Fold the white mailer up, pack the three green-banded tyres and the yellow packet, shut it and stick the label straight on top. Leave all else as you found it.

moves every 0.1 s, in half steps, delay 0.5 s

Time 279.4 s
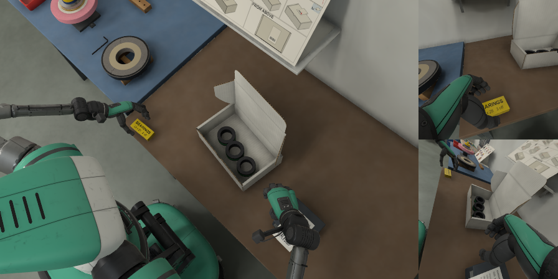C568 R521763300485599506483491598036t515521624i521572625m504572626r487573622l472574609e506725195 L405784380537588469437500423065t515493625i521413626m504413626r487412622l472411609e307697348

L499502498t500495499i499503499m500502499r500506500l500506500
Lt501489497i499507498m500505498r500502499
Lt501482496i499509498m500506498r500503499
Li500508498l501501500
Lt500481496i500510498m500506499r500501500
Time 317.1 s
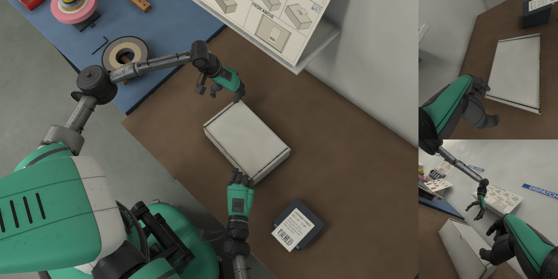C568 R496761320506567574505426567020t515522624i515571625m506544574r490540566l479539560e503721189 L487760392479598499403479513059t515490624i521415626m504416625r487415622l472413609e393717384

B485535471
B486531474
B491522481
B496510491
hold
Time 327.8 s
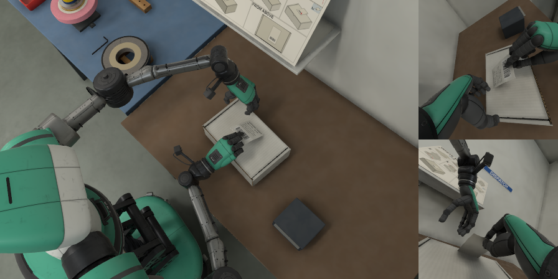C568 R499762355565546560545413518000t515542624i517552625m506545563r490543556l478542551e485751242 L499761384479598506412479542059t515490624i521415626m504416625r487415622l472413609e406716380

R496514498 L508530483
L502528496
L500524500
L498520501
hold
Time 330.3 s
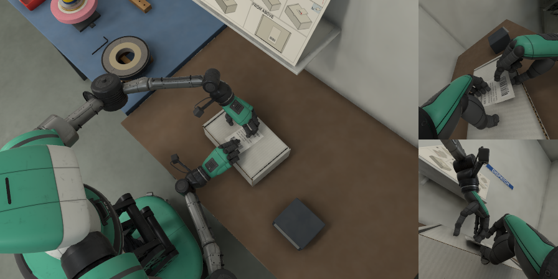C568 R495771352563550560547415521011t516527624i515563625m506543571r490541563l479539557e483754240 L499774369502600495418504557058t514489624i521416625m504415626r487415622l472413609e398730385

R501498502485496518500e484524493 Lt502502501
R498500497491498512500t499502500e478536490
R493500492t499501500 Lm499500500
R493500492t500501500
R491502494
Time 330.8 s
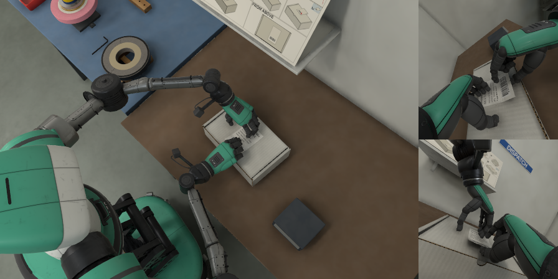C568 R496772352546573551564433538011t516527625i515563625m506543574r490540565l478539559e486750238 L499774369501600496418503557059t514490624i521416625m504416625r487415622l472413609e398730385

R491502494
R491502494 Lt502502501m500499500
R495500496
R497500499
hold
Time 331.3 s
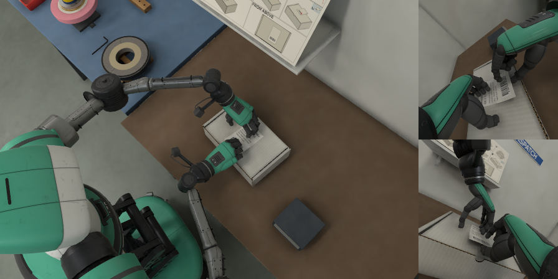C568 R494772351540579547568440542009t515530625i515563625m506543574r490540566l478539560e483754236 L500774369501600496418503557059t514490624i521416625m504416625r487415622l472413609e398730384

hold
hold
Lt503503500
Lm500501500
R505502504
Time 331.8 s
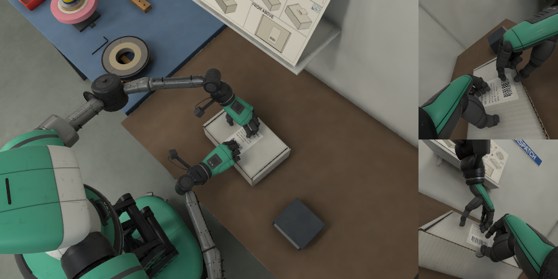C568 R492772349540579547568440542008t515530625i515563625m506543574r490540566l478539560e483755235 L500774369501600496418503557059t515490625i521416625m504415625r487415622l472413609e398730384

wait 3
R483494487501498497500 L497518502502500503500t503503500
R467492473500492493500 L498516501505500509500m501500500
R468502470502484485500 L498514501506498510500
R474514473504476479500 L498510501507498512500t499500500m501500502
R479520477504472476500 L498510501508500514500t498498500
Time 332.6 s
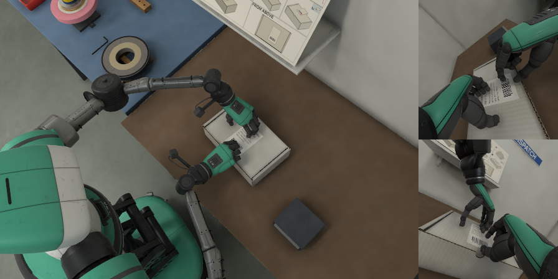C568 R492772349540579547568440542008t515530625i515563625m506543574r490540566l478539560e483755235 L500774369501600496418503557060t515491625i521416625m504416625r487415622l472413609e398730384

R480526479504472476500 L500508500509500515500
R486546485503478482500 L498508501508500516500m500501502
R494564494502486487500 L498508501508500516500t499499500m500501502
R506560506 L498508501509500515500
R514544512502498499500 L496510500509500515500
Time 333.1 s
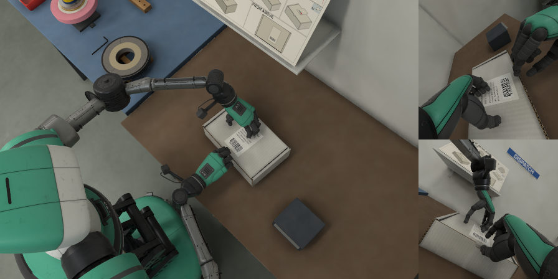C568 R485772343543572554554431549008t515530625i515563625m506543574r490540566l478539560e483754226 L500774369495600501418495557062t517493625i521416625m504415624r487415622l472413609e401728383

R513522511 L484510493
R506508506 L475512485
Ri500502501 L467512480
L467512480m501499501e478500518
Ri499503501 L469510479
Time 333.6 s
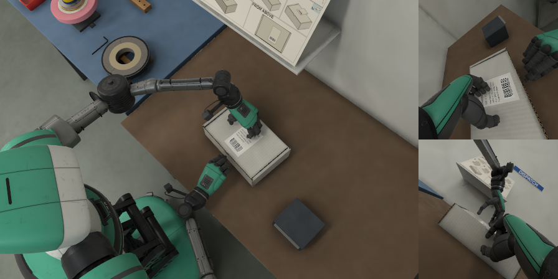C568 R484785341543566562537424554008t515530625i515563625m506543574r490540566l478539560e480754218 L500772368485599507419484556061t515491625i521416625m504415625r487415622l472413609e406724380

Ri499504501 L470510478m502497502
Ri499505501 L469510477m501496502
Ri499505501 L471510480
Ri499506501 L481510488m501495501
L491510496m501495501
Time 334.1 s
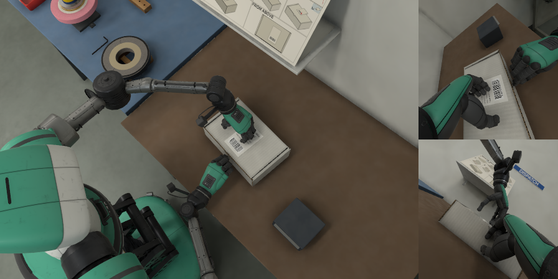C568 R485786342543565562537424553007t515530625i516560625m506543574r490540566l478539560e480755219 L493772363483598509419481556059t515491625i521416625m504418625r487415622l472413609e401724384

Ri499506501 Lm501495501
Ri499507501 Lm501494501
R500500500t500498500i499509501 L497508499t500502500i500497500m501491501r500497500l500498500
R493494492t500493500i499516501 L497494499t500508500i500492500m501484500r500492500l500493498
R488486484500498500500t500487500i499523500 L499478498t500513500i500487500m502477499r500487500l500489496
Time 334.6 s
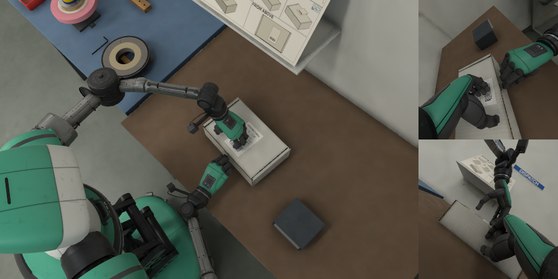C568 R485786342543565562537424554007t515530625i515561625m506543574r490540566l478539560e479755219 L488773359483598509419481556059t515491625i521416625m504418626r487415622l472413609e397724386

R493472476502496499500t500484500i500528498 L500456500t500517499i500485500m501473497r500485500l500490496
R504458467503494498500t500482499i501529496 L497442507t500514498i500489500m499488499r500486500l500492496
R522438459507492496500t500486499i501520497 L485446525501494502500i500494499m499499500r500492499l499493496
R536426452509490495500i500500501 L472456547501486502500i500497499m499505501r500496499
R551426453509486495500i499490503 L466466563500482500500l499496498e457480529
R563434457509484495500 L463470569500482500500r500499500
R579446464509482495500i500494501 L461472571500480500500
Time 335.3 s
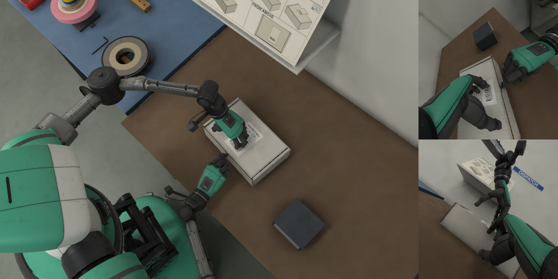C568 R483784339542565563536424554030t515518625i515582625m506543574r490540566l478539560e480753216 L488768359481598509419480556091t515504625i521402626m506394625r487402622l472402606e397723387

R591458468510480497500 L461474571500480500500
R590468471508480498500 L463474567500482500500
R587472473508480498500e500474488 L466476560499484503500
R584472477508482498500t500500501e507476500 L467476557499484503500
R584474477506482499500e512478509 L468478559500484500500
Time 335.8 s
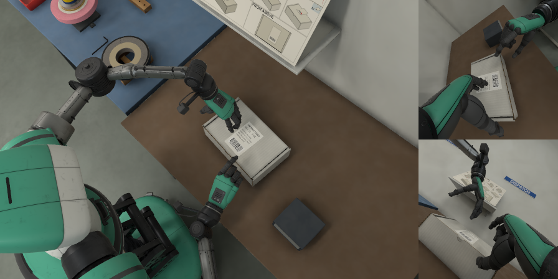C568 R494765328537558572527419552048t515504624i515591625m506543574r490540566l478539560e481737199 L481756372480598507413479546096t515512623i521395625m504393625r487393621l472397603e389717392

R572476480506484499500 L471480553500486500500
R538488489502490499500 L483490529500492500500
R510496497500496500500
hold
hold
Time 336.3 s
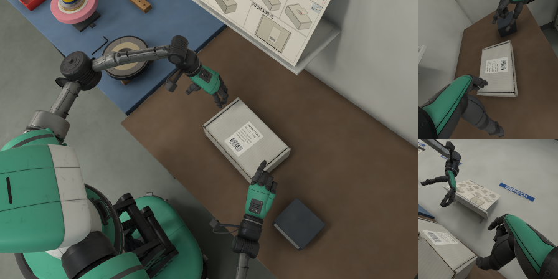C568 R518756321526552582516414549047t515504624i515589625m506543574r490540566l478539560e480728194 L470750389479598503407479531096t515512623i521395624m504393625r487393621l472396602e378715397

hold
hold
R497500499
R495498499
hold
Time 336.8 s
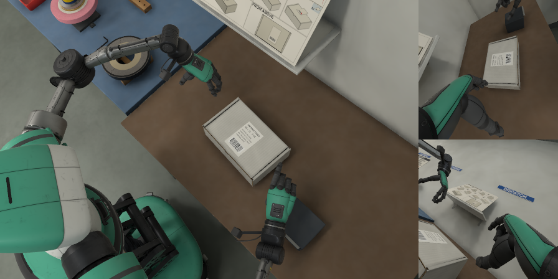C568 R527753319520550584511413549047t515504625i515589625m506543574r490540566l478539560e482725195 L467747396479598502405480524096t515512623i521395624m504393625r487393621l472396602e374714398

hold
hold
hold
R500500500
hold
hold
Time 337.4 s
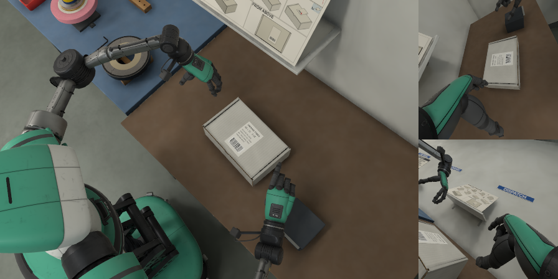C568 R526753319520550584511413548047t515504625i515589625m506543574r490540566l478539560e481725195 L467747396479598502405480524096t515512623i521395624m504393625r487393621l472396602e374714398

hold
hold
hold
hold
hold
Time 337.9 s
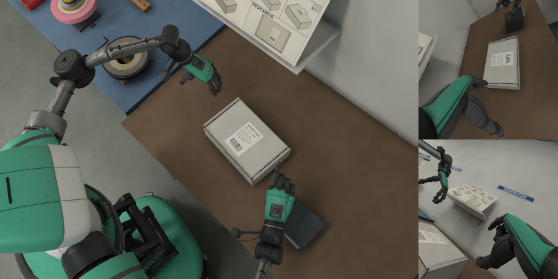C568 R527753319520550584511413549047t515504625i515589625m506543574r490540566l478539560e481725195 L467747396479598502405480524096t515512623i521395624m504393625r487393621l472396602e374714398

hold
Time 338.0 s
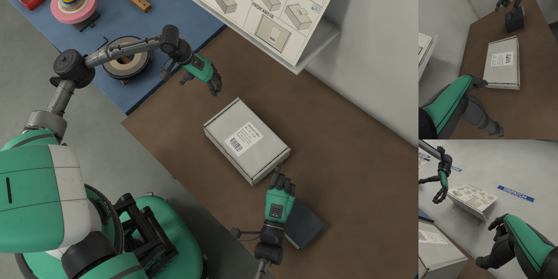C568 R527753319520550584511413549047t515504625i515589625m506543574r490540566l478539560e481725195 L467747396479598502405480524096t515512623i521395624m504393625r487393621l472396602e374714398

hold
hold
hold
hold
hold
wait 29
done
